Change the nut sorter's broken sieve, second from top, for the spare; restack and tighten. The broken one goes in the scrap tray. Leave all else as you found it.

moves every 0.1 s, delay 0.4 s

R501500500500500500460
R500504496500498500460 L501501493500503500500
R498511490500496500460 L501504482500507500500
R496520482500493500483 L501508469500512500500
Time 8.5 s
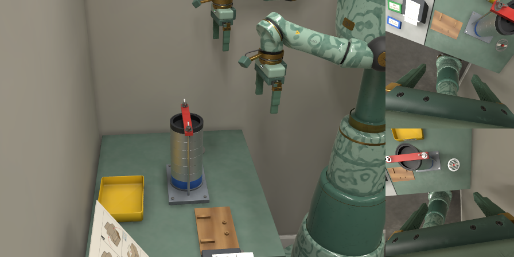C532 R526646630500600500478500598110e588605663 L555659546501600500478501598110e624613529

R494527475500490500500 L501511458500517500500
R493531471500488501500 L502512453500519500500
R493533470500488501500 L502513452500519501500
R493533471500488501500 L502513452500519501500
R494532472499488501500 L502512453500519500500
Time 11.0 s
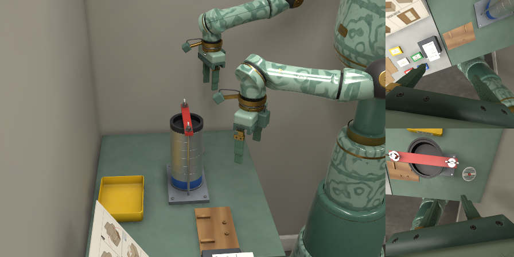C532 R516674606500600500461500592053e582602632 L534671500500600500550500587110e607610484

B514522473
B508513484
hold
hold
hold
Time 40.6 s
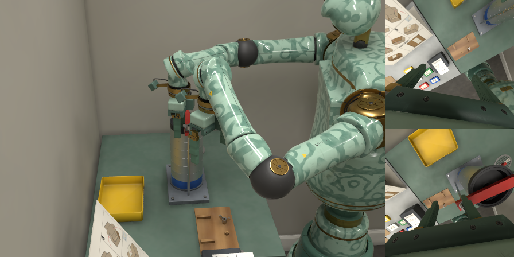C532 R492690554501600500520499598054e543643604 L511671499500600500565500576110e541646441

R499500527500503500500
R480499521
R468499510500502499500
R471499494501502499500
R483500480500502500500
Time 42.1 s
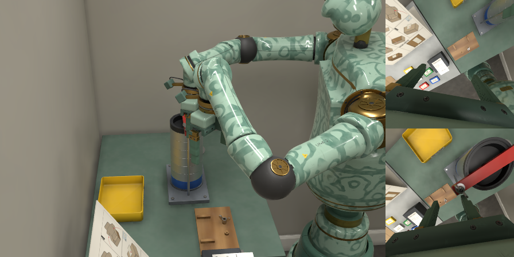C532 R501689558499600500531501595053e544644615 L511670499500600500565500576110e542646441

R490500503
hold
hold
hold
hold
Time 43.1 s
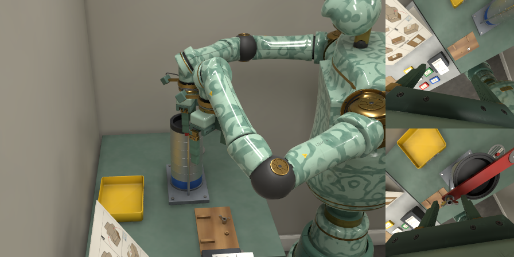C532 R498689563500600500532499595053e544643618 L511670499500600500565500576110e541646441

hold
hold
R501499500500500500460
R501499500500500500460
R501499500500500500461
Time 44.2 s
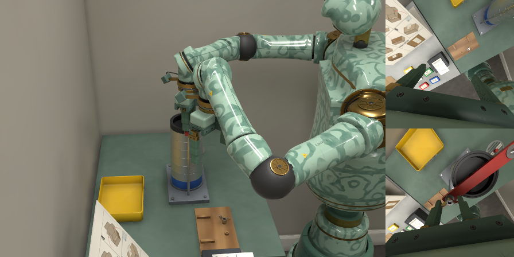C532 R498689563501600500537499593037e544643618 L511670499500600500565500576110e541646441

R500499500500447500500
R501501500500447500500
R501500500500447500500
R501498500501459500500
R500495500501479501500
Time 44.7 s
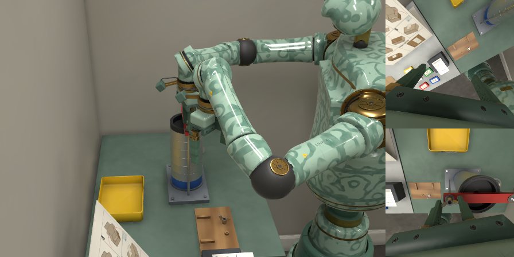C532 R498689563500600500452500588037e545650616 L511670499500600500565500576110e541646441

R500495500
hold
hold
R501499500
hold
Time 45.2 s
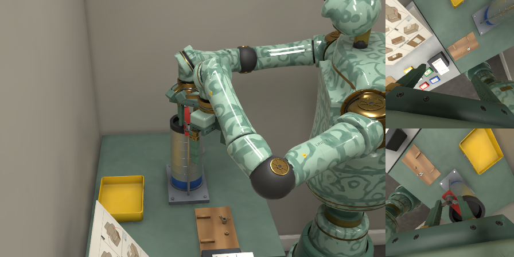C532 R498688563500600501408499539037e545653614 L511670499500600500565500576110e541646441

R503494497
R507486491e499492496
R515487480e498492491
R524497467e499497486
R529513462e500508483
R528528465
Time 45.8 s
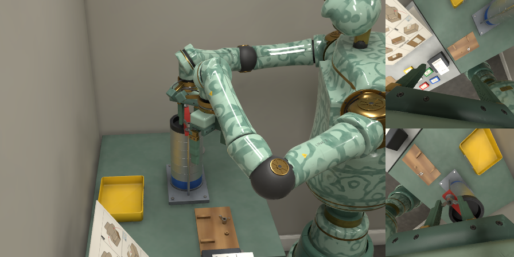C532 R498687563500600500408500539037e545652614 L511670499500600500565500576110e541646441

R524540472499500499500
R520546477
R517549481e512539486
R515550482e515540486
R514551483e517537486
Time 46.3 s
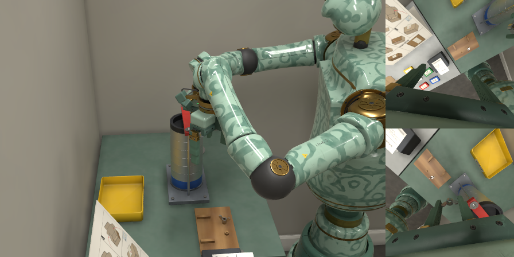C532 R511692546500600501408499539037e545657606 L511670499500600500565500576110e541646441

R513551483e518533485
R513551482
R513550480
R514547476
R515544473
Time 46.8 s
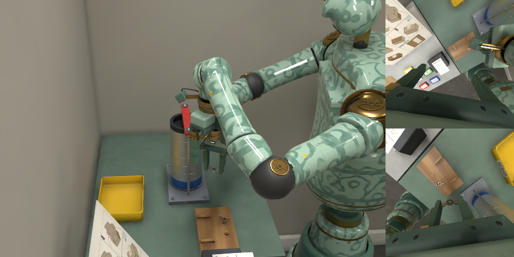C532 R519719536500600500408500539037e553676598 L511670499500600500565500576110e541646441

R514537473
R511527477
R507516485
hold
hold
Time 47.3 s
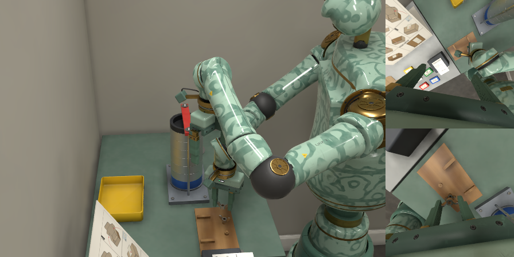C532 R526744523501600501408500539037e562686584 L511670499500600500565500576110e541646441

hold
hold
hold
hold
hold
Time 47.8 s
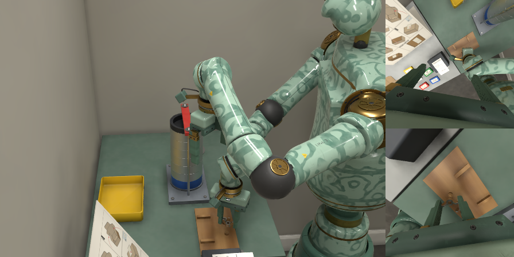C532 R529750518500600500408500539037e564686580 L511670499500600500565500576110e541646441

hold
R499510500
R498519499
R499519499
R500513499500500500513
R501506500
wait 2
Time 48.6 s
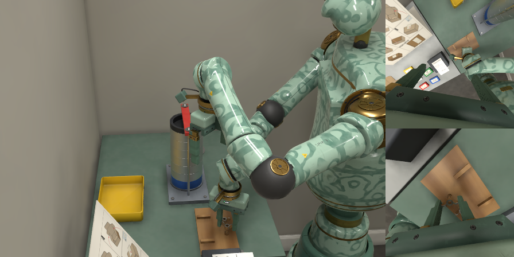C532 R528755518500600500408500539037e565686578 L511670499500600500565500576110e541646441

hold
R500500500
hold
hold
hold
R500488501
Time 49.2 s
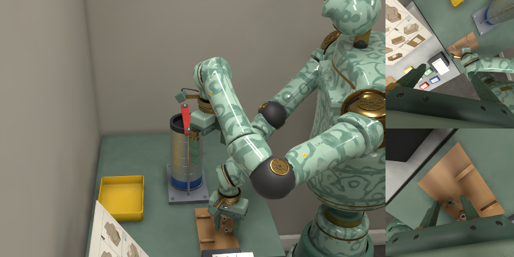C532 R528758518500600500408500539050e566687577 L511670499500600500565500576110e541646441

R499476504499499500500
R496466513498497500500
R494462523496495500493
R491459530495494500500
R491458533495493500500
R492457534496493500500
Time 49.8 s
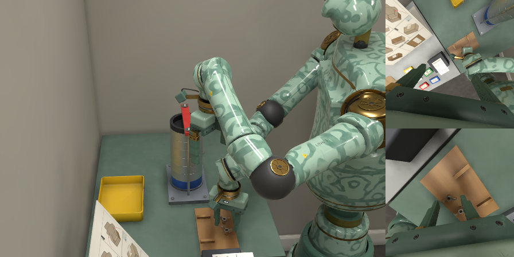C532 R527749520500600499407500537050e563687583 L511670499500600500565500576110e541646441

R493457533496493499500
R494457533495493499500
R495457532495493500500
R495456532496493500500
R495455532496492500500
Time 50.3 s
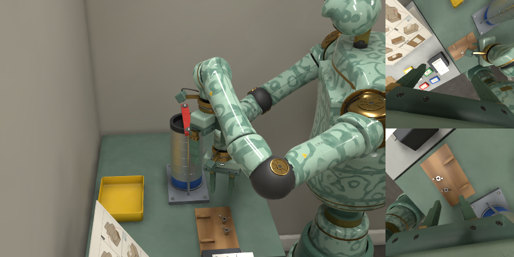C532 R523727536500599490404503526043e557684605 L511670499500600500565500576110e541646441

R494456532495492500500
R492457532495493500500
R488460534495493500500
R483464536495493501500e501483524
R476473538495493501500e503489519
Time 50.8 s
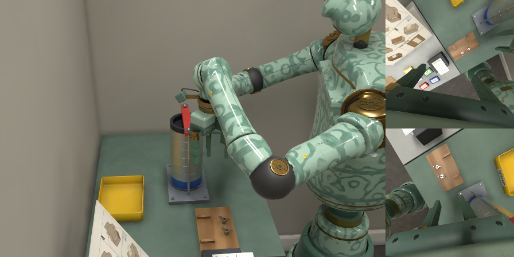C532 R520704553501598481401503513043e553673623 L511670499500600500565500576110e541646441

R470482539495493501500e503493514
R466491538495494501500e502497508
R465497535495494501500e501499501
R471501528497495502500e499500497
R479502520498497502500
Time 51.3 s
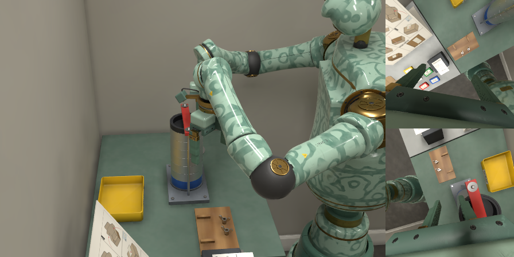C532 R510688573502596472400502500043e554665635 L511670499500600500565500576110e541646441

R489502510
hold
hold
R501500499500500500500
hold
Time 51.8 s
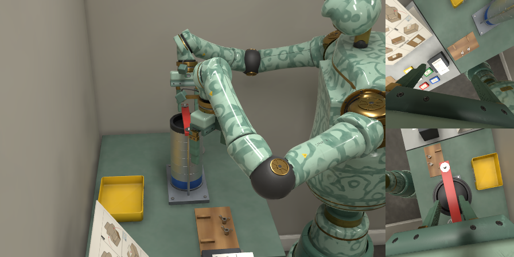C532 R497687586503594466400500492043e554664635 L511670499500600500565500576110e541646441

R501502499
R500508497
R500516494
R500519492
R501518493
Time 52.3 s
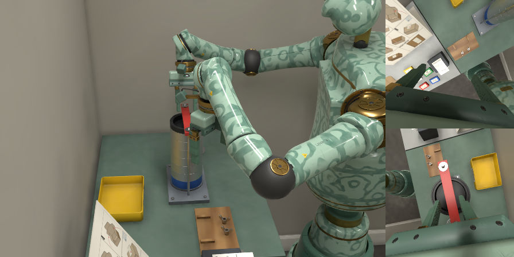C532 R497688586503594466400500492043e554665635 L511670499500600500565500576110e541646441

R501510495
R501504498
hold
R500499501500499500460
R500499501500499500460
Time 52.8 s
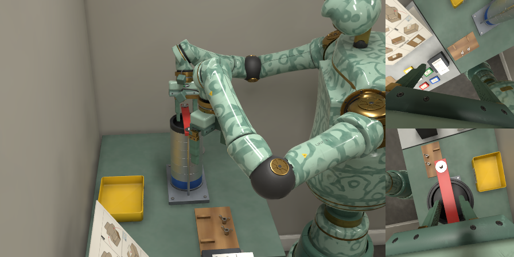C532 R496696582503594466400500492043e555670632 L511670499500600500565500576110e541646441

R500499500500500500460
R501500499500500500490
R501500500500500500490
R501500500500500500490
hold
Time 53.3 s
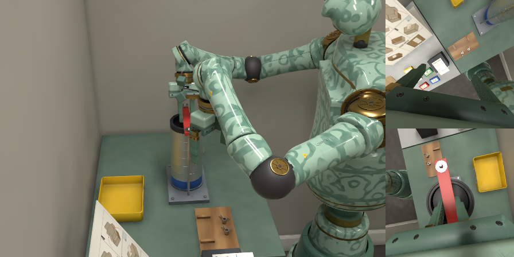C532 R496696582503594466400500491025e555670632 L511670499500600500565500576110e541646441

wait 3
R500493500
R500486500
R501482500
R502482500
R503485499
R505489498
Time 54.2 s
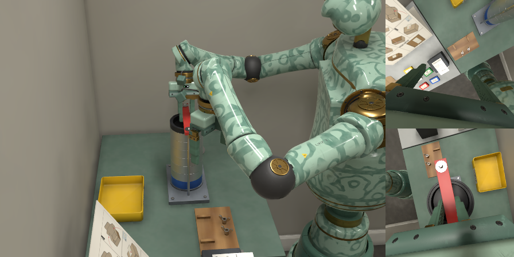C532 R496694582503594466400500491025e554668632 L511670499500600500565500576110e541646441

R505492498
R505495498
R508496496e501503501
R512496494
R516496492
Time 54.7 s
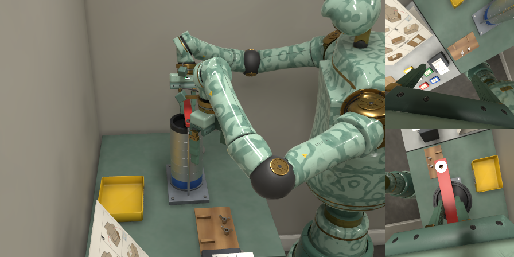C532 R498687582503594466400500492025e553664634 L511670499500600500565500576110e541646441

R518497490
R517499490500500500500
R516501490
R516503488
R517504487
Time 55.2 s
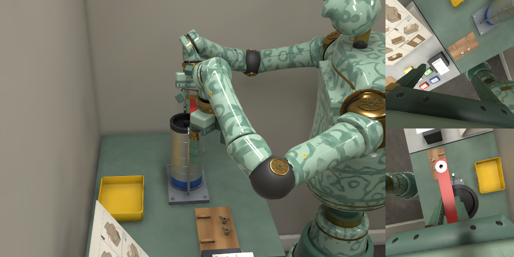C532 R504686578503594466400500492025e555665636 L511670499500600500565500576110e541646441

R516505488
R513505489
R511507488
R511508487e503511493
R511509487
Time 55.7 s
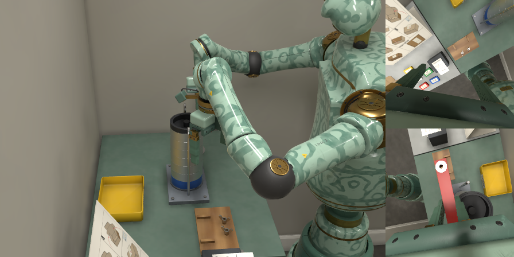C532 R512688572502594466400500492025e556668637 L511670499500600500565500576110e541646441

R511510487
R509511488
R507511488
R506511488
R506512488
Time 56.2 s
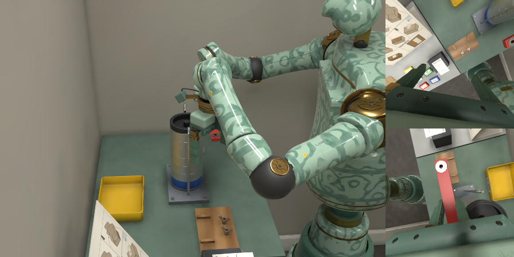C532 R518693565503594466400500492025e557673634 L511670499500600500565500576110e542646441

R505512489
R504513489
R503513489
R503513488
R502513489
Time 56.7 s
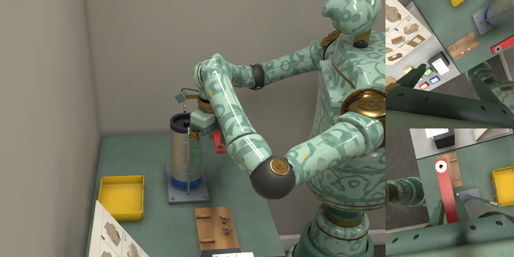C532 R521699559503594466400500492025e558677631 L511670499500600500565500576110e541646441

R502514489e505514488
R501515489
R500515489
R499515489
R499515489
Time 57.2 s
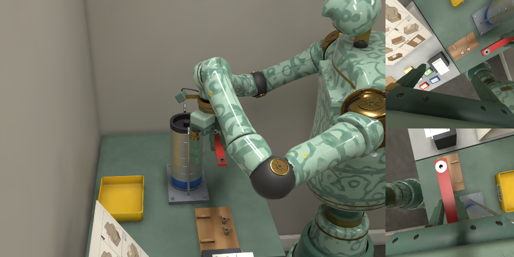C532 R522707553503594466400500491025e560683624 L511670499500600500565500576110e541646441

R499515489
R498516490
R498515490
R498515490
R498514490
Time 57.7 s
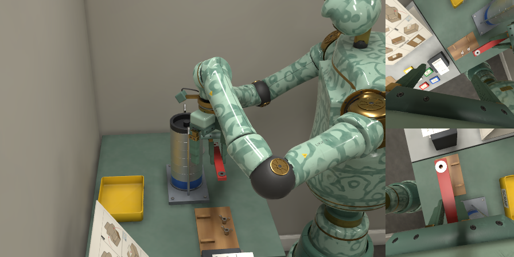C532 R521716547503594466400500492025e562689618 L511670499500600500565500576110e541646441

R497513492
R497514492
R496515491
R496515490e505506486
R497514490
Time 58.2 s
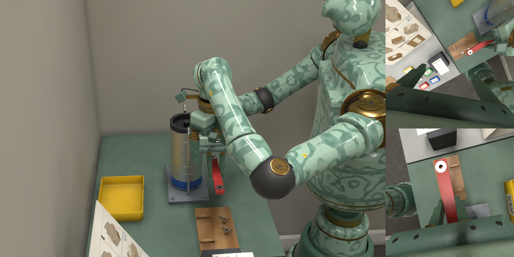C532 R520723542503594466400500492025e564691613 L511670499500600500565500576110e541646441

R497514491
R496514492
R496514492
R496513492
R496513491
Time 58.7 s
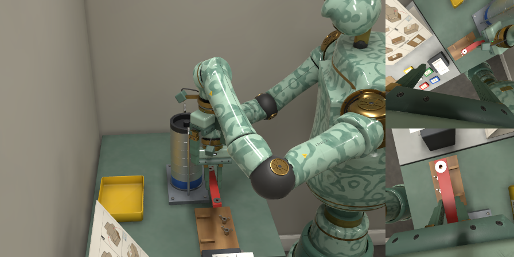C532 R517732537503594466400500491025e566694606 L511670499500600500565500576110e541646441

R496513491
R496513491
R496513491
R497513492
R497512492
